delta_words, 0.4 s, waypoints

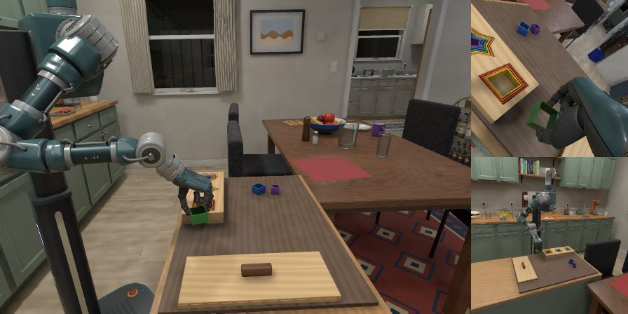R -112 394 668, 0 100 0, 94 0 35, 25, tips 15 18 124, 14 73 125, 7 44 64, -10 41 57, -21 41 52. Base. Camera 492, -1 34 94, 100 2 0

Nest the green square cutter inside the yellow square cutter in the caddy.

R down 3 away 89 cw 16 close 14t501512498i501488498m500501498r499502499l500501498 B500500500
